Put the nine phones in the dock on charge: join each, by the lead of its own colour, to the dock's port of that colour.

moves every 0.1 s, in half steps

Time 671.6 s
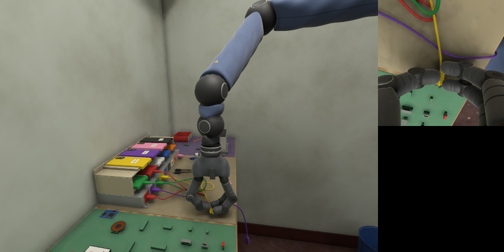C513 R512594374497600492600503500000t500488657i515508660m485513660e572444446

R501460498t500515491i500485492m500486492
R502476496
Rt500516490i500484491m500484491
hold
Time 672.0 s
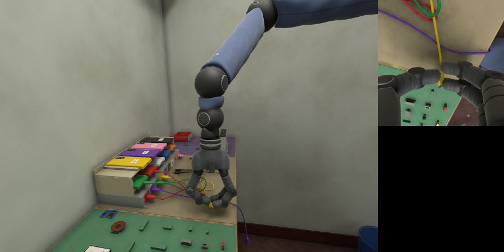C513 R512590374497600491600503500000t500488657i515508660m485512661e573441447

Rt500517489i500483490m500483490
R501500498
R502510496501500503500
R502524496501500507500
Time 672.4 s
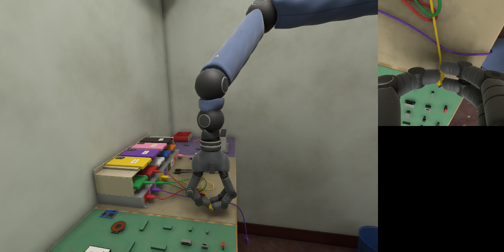C513 R512592374496600492600504500000t500488658i515508661m485512661e573442447

R504530495501500507500
R503528497501500507500t500518488i500483489e501534503
R501514498502500505500t500512492i500489492m500489492e505528509
R501502498t500501498i500502497m500499496
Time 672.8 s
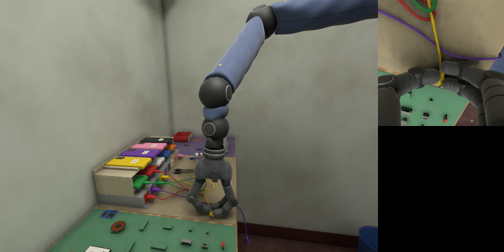C513 R512597374492599493600509500000t500488658i515508661m485512661e574447448

Rt500493501i500510499m500506498
Rt500491502i500512500m500507500
Rt500491502m500507501
R501498498t500496501i500504501m500503501
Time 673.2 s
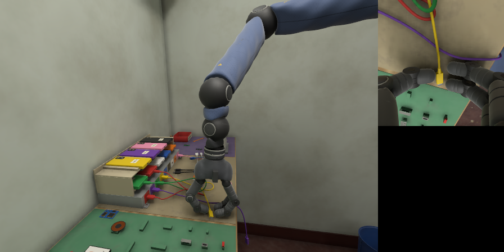C513 R512597374491599493600509500018t500479659i515519660m485519660e574448448

Rt500499500
Rt500501500
R501502498
R502506496
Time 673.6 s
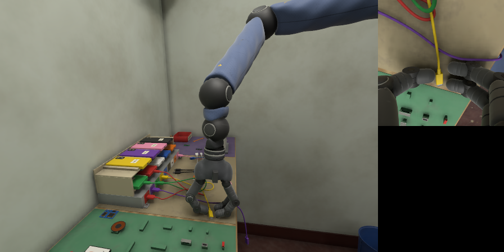C513 R512598374492599493600508500017t500479659i515519660m485519660e574448448

hold
hold
R499502497
hold
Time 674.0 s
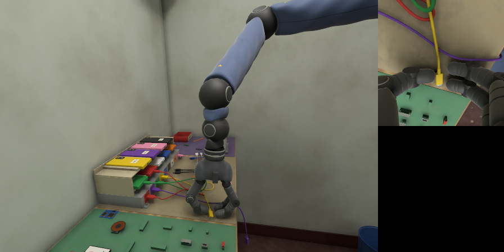C513 R512598374492599493600508500017t500480659i515519659m485519660e574448448

hold
R501494498i500500502
R499488497500498500500
R496490494500492500500
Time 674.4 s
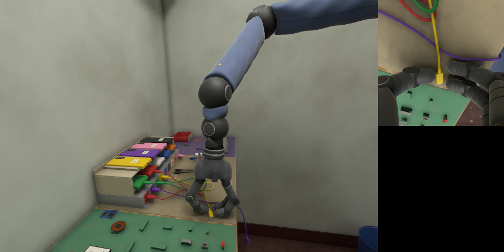C513 R512597374492599493600508502017t500480659i515519661m485519660e574448448

R494494493500486500500i500500499
R498500495
R500504496
R501506498
